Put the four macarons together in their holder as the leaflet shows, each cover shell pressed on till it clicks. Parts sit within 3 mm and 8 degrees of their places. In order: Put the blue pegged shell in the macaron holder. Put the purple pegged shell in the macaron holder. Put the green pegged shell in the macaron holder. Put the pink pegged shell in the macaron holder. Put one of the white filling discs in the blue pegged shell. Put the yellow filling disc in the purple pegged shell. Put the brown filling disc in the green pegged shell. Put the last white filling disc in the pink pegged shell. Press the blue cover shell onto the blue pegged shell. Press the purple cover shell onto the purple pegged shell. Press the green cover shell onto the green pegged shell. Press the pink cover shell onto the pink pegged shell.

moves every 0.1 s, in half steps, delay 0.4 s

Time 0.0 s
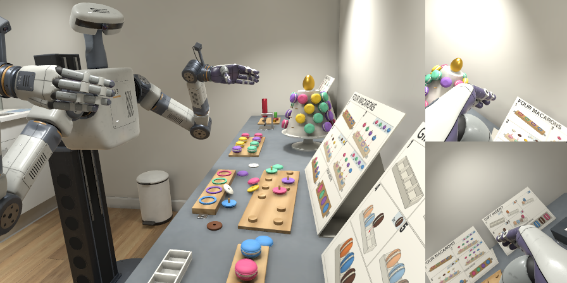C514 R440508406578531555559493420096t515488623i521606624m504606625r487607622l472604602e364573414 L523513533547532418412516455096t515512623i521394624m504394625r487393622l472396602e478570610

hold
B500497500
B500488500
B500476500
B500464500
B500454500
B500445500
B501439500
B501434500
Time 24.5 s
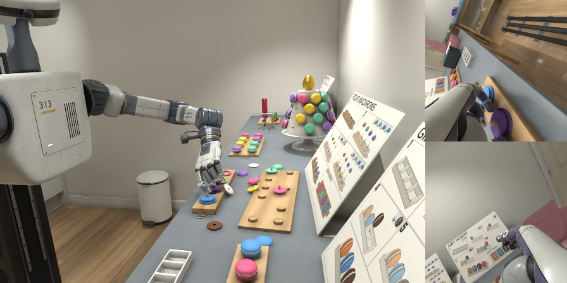C514 R421508330578531555559493420096t515488623i521606624m504606625r487607622l472604602e345573338 L494589461534593486542498591025t517481607i517426608m507456565r490458557l478459551e457545562

L565468550500492500500r500500502l500500502
L580478560498492499500m500500501r500500501
L586488562498494499500l501500502
L587494565498492499500
L585498564500492500500e506490496
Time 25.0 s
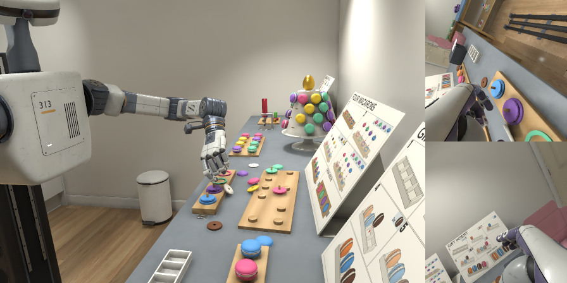C514 R421508330578531555559493420096t515488623i521606624m504606625r487607622l472604602e345573338 L499581466534593487539498592031t516485608i516421608m507456574r490460565l478461557e457542564

L587502565501492498500l500500501e508494493
L588506563501492498500e513496486
L584512561498492499500e515502483
L579516559498492499500
L565520550501492498500
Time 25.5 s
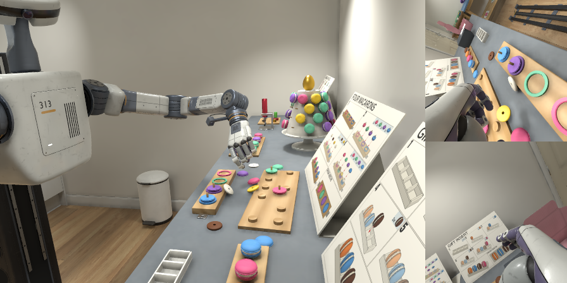C514 R421508330578531555559493420096t515488623i521606624m504606625r487607622l472604602e345573338 L520578481535593488533500594031t516485608i516421608m507456574r490460566l479461559e457540565

L553520538501492498500
L532516521
L515510511
hold
hold
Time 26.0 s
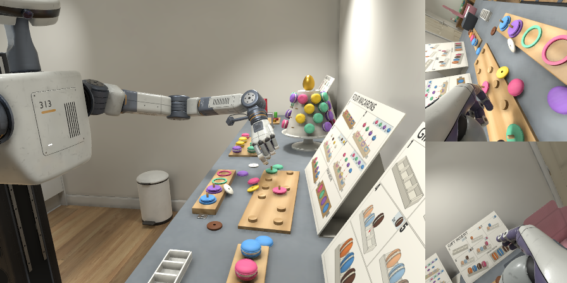C514 R421508330578531555559493420096t515488623i521606624m504606625r487607622l472604602e345573338 L539582495536593490527500596031t516485608i516421608m507456574r490460566l479461560e460540561

hold
L501514498498498499500
L501526498
L500534500
L500530500501500498500
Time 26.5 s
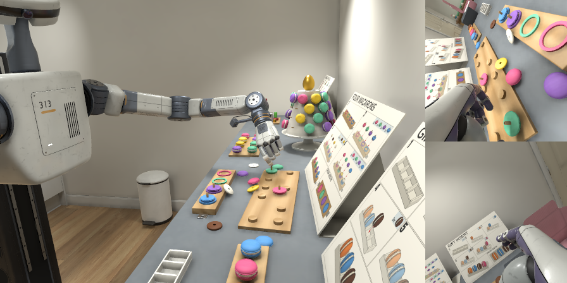C514 R421508330578531555559493420096t515488623i521606624m504606625r487607622l472604602e345573338 L542583497537592490525500597031t516485608i516421608m507456574r490460566l479461560e461541559

L498526499
L498520499
L500510500
hold
hold
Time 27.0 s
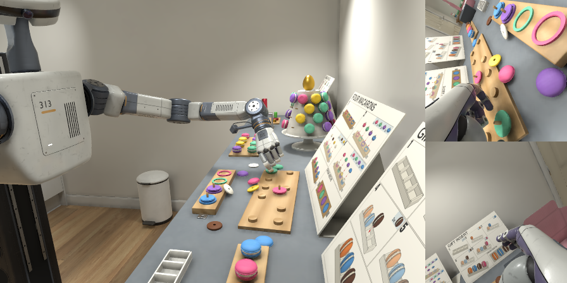C514 R421508330578531555559493420096t515488623i521606624m504606625r487607622l472604602e345573338 L542590497538592490525500597031t516485608i516421608m507456574r490460566l479461560e460543559

hold
Lt501495499i501505500
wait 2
Lt500496499i500506499
hold
Lt499500500i500501500
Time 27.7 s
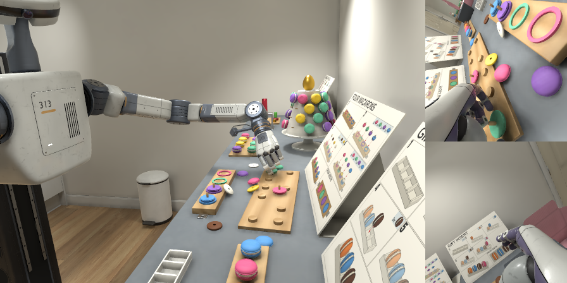C514 R421508330578531555559493420096t515488623i521606624m504606625r487607622l472604602e345573338 L542591497538592490525500597027t516482607i516424608m507456574r490460566l479461560e460544558

Lt500499500i501502499m500500499r500500499l500500499
Lt501496499i501505498m500500497r500500497l500500497
Lt501493498i501507497l501500497
Lm500500497r500500497
L500496500t501492498i501508498m500500497r500500497l501499498
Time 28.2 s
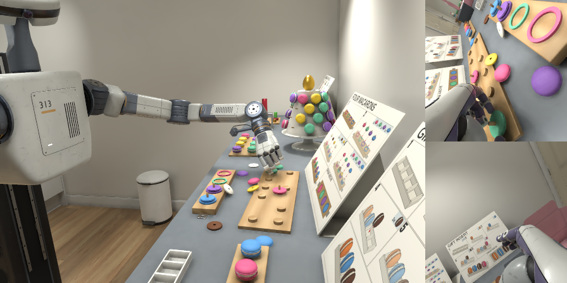C514 R421508330578531555559493420096t515488623i521606624m504606625r487607622l472604602e345573338 L542591497538592490525500597023t516480607i517428608m507456574r490460566l479461560e460544558

L500488500m500500497r500500497l501500498
L496474498m500500497r500500497l500500498
L489458495m500500497r500500497l500500498
L470446488e488474525
L445442476t500492497m500500497r500499498l500499498
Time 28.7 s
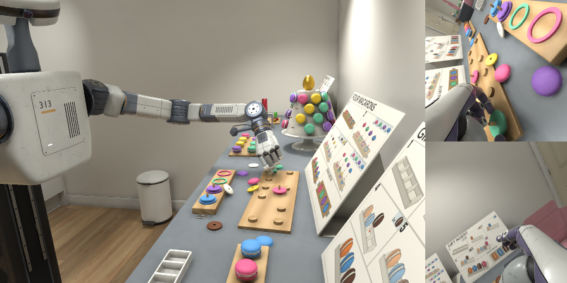C514 R421508330578531555559493420096t515488623i521606624m504606625r487607622l472604602e345573338 L542591497538592490525500597020t517479607i517430607m507456569r490460562l479460555e460544558

L419452466
L400464458
L391480456m500499498r499499499l500499499
L389490455
L394500457
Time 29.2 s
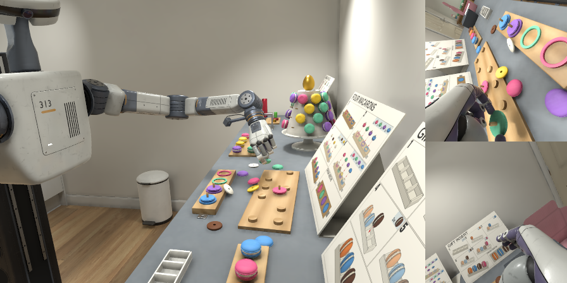C514 R421508330578531555559493420096t515488623i521606624m504606625r487607622l472604602e345573339 L535580494538592490525500597020t517478607i517430607m507456565r490459558l479460552e458540563

L402508459r500499499
L419516466e482496516
L439522474499502502500e489496510
L463520485
hold
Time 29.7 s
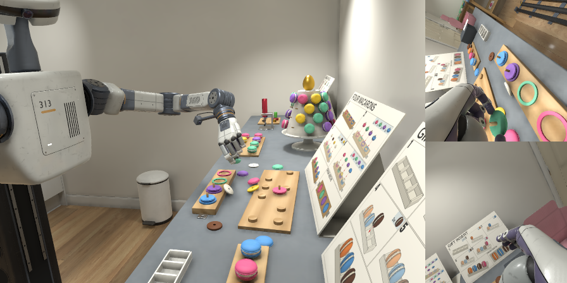C514 R421508330578531555559493420096t515488623i521606624m504606625r487607622l472604602e345573339 L509576483538592491524500597021t517478607i517430607m507455563r490458557l478458551e449537573

hold
L500500500
hold
L500502500
L501514498504500500500
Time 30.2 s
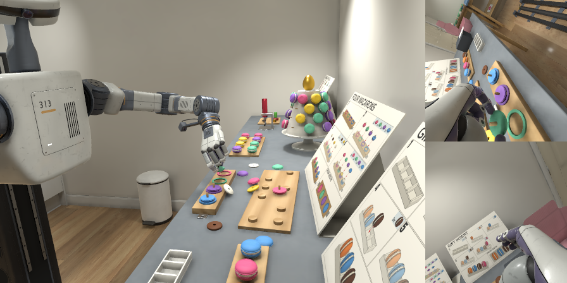C514 R421508330578531555559493420096t515488623i521606624m504606625r487607622l472604602e345573338 L498580479538592490525500597021t517478607i517430607m507455563r490458556l478458551e446537575

L502528496511500501500
L502536496515500500500
L502536496514500498500
L501526498510500498500
L498518499
L499510502
L500508500
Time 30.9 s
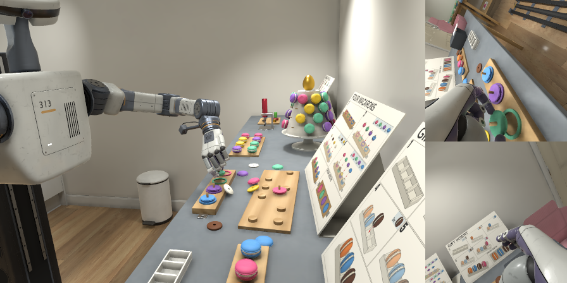C514 R421508330578531555559493420096t515488623i521606624m504606625r487607622l472604602e345573338 L498585478537593495525495597021t517478607i517430607m507455563r490458556l478458551e448538573

hold
hold
Lt500496499i501504500
L500500500t500499500i500500501
Lt500502500i500498500
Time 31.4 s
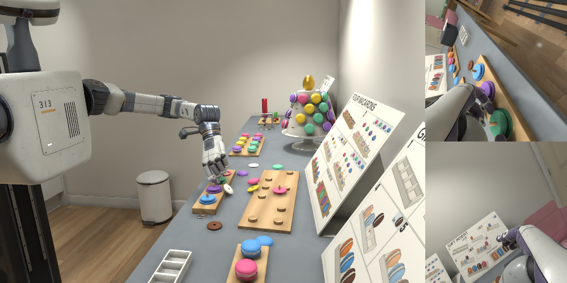C514 R421508330578531555559493420096t515488623i521606624m504606625r487607622l472604602e345573338 L498589478538592499525490596021t517478607i517430607m507455563r490458556l478458551e449540572

Lt499503500i499497500
hold
hold
Lt500500499
L500494500t500504500i499492501m500501504r500501502l500501502
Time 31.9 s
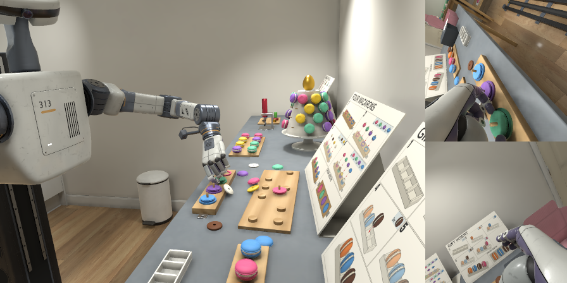C514 R421508330578531555559493420096t515488623i521606624m504606625r487607622l472604602e345573339 L498589478538592499525491596022t517479608i517429607m507455563r490458556l478458551e449540572

L500482500i499491501m500501506r500502506l500501503
L511468496t499503501i499493501m500500506l501503504
L526458488497500501500i500499500m500500506l501501505
L548458474496500500500t499500500i500502500m500500505r500500502
L571464462496500500500i500502500m500500504r500500502l500500503
